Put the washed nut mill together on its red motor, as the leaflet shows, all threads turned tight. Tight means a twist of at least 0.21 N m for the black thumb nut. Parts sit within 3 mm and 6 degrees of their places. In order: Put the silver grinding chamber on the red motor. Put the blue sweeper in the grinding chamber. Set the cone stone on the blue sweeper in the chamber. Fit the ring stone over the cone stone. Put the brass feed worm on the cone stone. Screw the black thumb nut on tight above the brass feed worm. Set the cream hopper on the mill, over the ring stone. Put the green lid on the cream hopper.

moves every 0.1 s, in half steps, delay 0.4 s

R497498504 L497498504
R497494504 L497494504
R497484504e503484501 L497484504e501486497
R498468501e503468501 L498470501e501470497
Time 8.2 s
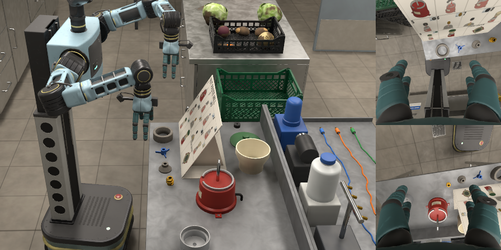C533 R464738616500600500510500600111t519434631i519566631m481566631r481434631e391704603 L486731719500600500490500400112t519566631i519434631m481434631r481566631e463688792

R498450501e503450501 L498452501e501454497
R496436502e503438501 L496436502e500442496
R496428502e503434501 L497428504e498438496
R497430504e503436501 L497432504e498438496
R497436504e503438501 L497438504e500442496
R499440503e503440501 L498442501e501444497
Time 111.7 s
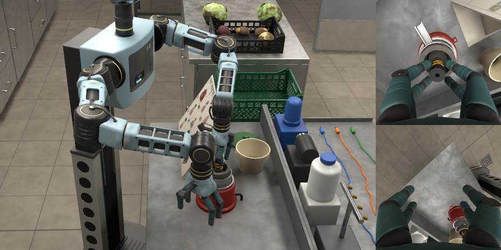C533 R512738509500600500420500559090t518447631i519553631m481553631r481447631e437675524 L534766608501600500543499590024t519520631i519480631m481480631r481520631e537691682

L499498503500504500500t500495500i500505500m500505500r500495500
L499498503500508500500
L499498503500516500500t500494500i500505500
L499500503500530500500t500495500i500505500m500505500r500495500
L499500503500570500500t500496498i500506498m500505498r500495498
L499500503500610500500t500488495i500519492m500519492r500482492e500488496
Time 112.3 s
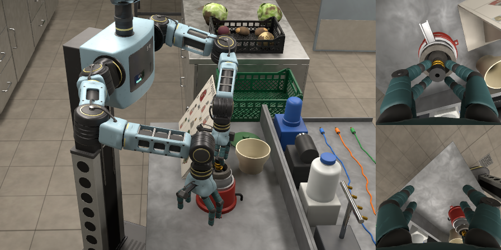C533 R512738509500600500420500559090t518447631i519553631m481553631r481447631e437675524 L533766608500600500535500594023t519519631i519480631m481480631r481520631e537691683

L499500503500642500500t500482490i500529483m500529484r500472484
L498498505499658498500t500487494i500523488m500522489r500479489
L498496505499664498500m500520489
L498496505499666498500t499491496i500519490m500518490r500483491
L498496505502666499500t499492496i500518490m500517491
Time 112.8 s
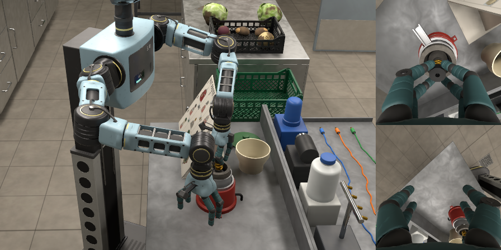C533 R512738509500600500420500559090t518447631i519553631m481553631r481447631e437675524 L534766608500600500562500579007t519511630i519487630m481488630r481511629e537691682

L498496505502666499500i500517491r500484492
L498496505502666499500t499493496m500516491
L499496507500668500500i500516492m500515492r500485492
L499496507500668500500t499493497
L501496506500668500500t499491496i500517491m500517491r500483491
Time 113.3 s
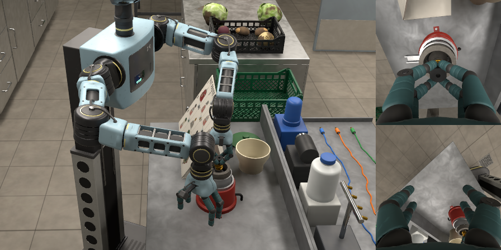C533 R512738509500600500420500559090t518447631i519553631m481553631r481447631e437675524 L533767608500600500599500484001t519507628i519490629m481491629r481509629e537689682

L500496504499666498500t499490495i500518490m500518490r500481490
L500496504499666498500
L500496504499666498500
L500496504500668500500
L500496504500668500500
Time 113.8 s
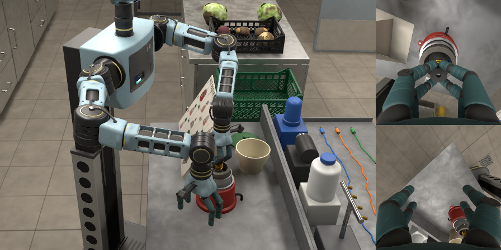C533 R512738509500600500420500559090t518447631i519553631m481553631r481447631e437675524 L533767608500600500530500405001t519508628i519491629m481491629r481510629e537689682

L498496505500668500500
L498496505500666500500
L498496505500666500500e499492494
L498496505500666500500
L499496507499668498500
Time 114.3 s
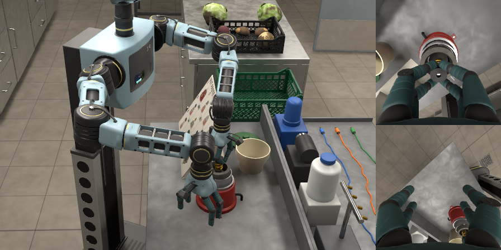C533 R512738509500600500420500559090t518447631i519553631m481553631r481447631e437675524 L533767608500600500428500430001t519508628i519491629m481492629r481510629e537688681

L499496507499668498500
L499496507500668500500
L499496507500666500500
L499496507500658500500
L501496506500618500500
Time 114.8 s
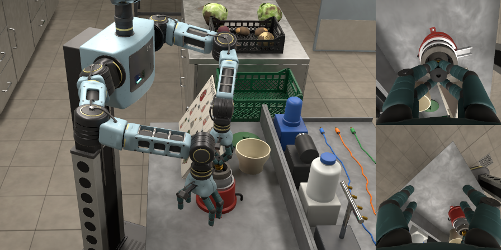C533 R512738509500600500420500559090t518447631i519553631m481553631r481447631e437675524 L533767608500600500406500533001t519508628i519491629m481491629r481509629e537687681

hold
hold
hold
hold
hold
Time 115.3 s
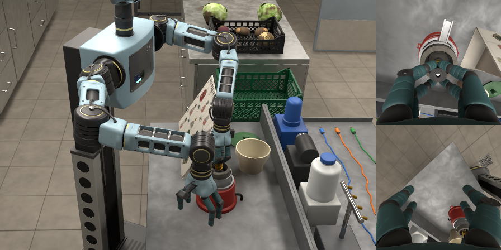C533 R512738509500600500420500559090t518447631i519553631m481553631r481447631e437675524 L533767608500600500482500598001t519507628i519491629m481491629r481509629e537687681

L500496504500498500500t499491496m500517491r500483491
L501496506500494500500t499496498i500512494m500511494r500489494
L499496507499486498500t499505502i500499500m500499500r500501500
L501496506499470498500t499512503i500491502m500490502r500510502
L500496504500432500500t499512503i500490502m500490502r500512503
L500498504500390500500t500511502i500489502m500490502r500512503
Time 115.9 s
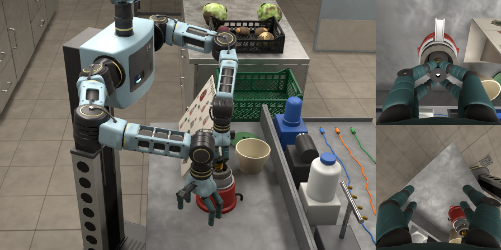C533 R512738509500600500420500559090t518447631i519553631m481553631r481447631e437675524 L533767608500600500495500600001t519507628i519491629m481491629r481509629e537687681

L499500503500358500500t500504501i500492501r500506501
L499500503500342500500t500501500i500496500m500498500r500502500e499498498
L498498501499336498500i500500499r500499500
L499498503499334498500i500502500r500499500
L497498504497334499500t500499500i500502500m500501500
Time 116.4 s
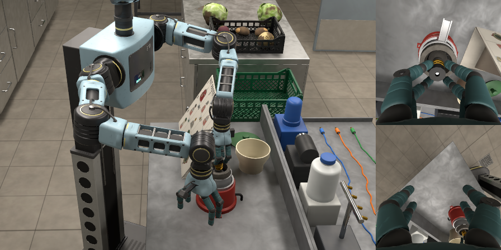C533 R512738509500600500420500559090t518447631i519553631m481553631r481447631e437675524 L534766608500600500467500594022t518520631i519481631m481481631r481519631e537687681

L497500504498332501500
L497500504498332501500
L499498503500332500500
L499498503500332500500
L499498503500334500500
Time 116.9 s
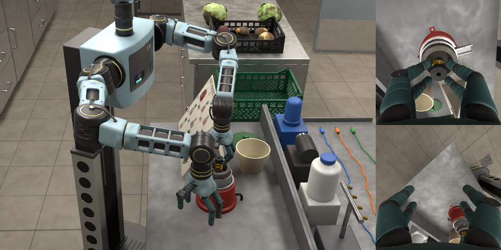C533 R512738509500600500420500559090t518447631i519553631m481553631r481447631e437675524 L534767608501600500401500516025t518521631i519479631m481479631r481520631e537687681

L497500504500334500500
L497500504499334498500
L497500504499332498500e499502498
L498498501499332498500
L498498501500332500500
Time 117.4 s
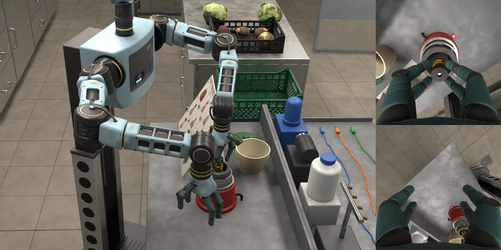C533 R512738509500600500420500559090t518447631i519553631m481553631r481447631e437675524 L534767608500600500442500419024t518520631i519480631m481480631r481520631e537688681

L498498501498332501500
L499498503498332501500
L499498503500334500500
L499498503500334500500
L497500504500334500500e498506496
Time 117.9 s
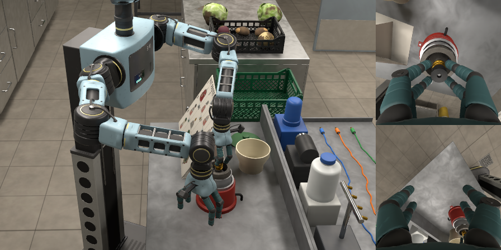C533 R512738509500600500420500559090t518447631i519553631m481553631r481447631e437675524 L534767608501600500547500412024t519520631i519480631m481480631r481520631e537688681

L497500504500332500500
L497500504500332500500
L499498503498332501500
L499498503498340501500
L499498503500382500500
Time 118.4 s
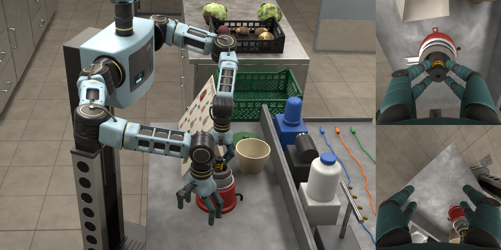C533 R512738509500600500420500559090t518447631i519553631m481553631r481447631e437675524 L534767608500600500600500502024t518520631i519480631m481480631r481520631e537690682

L499500503500430500500
hold
hold
L497498504
hold
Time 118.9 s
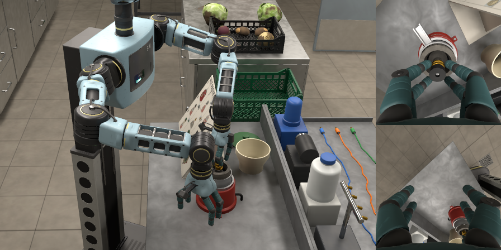C533 R512738509500600500420500559090t518447631i519553631m481553631r481447631e437675524 L534767608500600500547500588024t518520631i519480631m481480631r481520631e537691682

hold
L499498503500504500500t500494500i500505500m500505500r500494500
L499500503500508500500
L499500503500516500500i500505500m500505500
L499500503500530500500t500495500i500505500m500505500r500494500
L499498503500570500500t500496500i500505500m500505500
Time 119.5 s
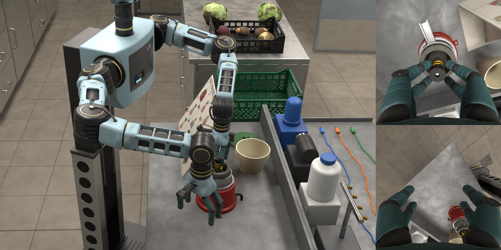C533 R512738509500600500420500559090t518447631i519553631m481553631r481447631e437675524 L533767608500600500535500594024t518520631i519480631m481480631r481520631e536692682

L497498504500610500500t500497498i500505498m500505498r500495498
L497498504500642500500t500488494i500520491m500519491r500481491e501488497
L497500504500658500500t500480489i500531481m500530482r500471482
L498498505500664500500t500482490
L498496505500666500500m500528483r500473483
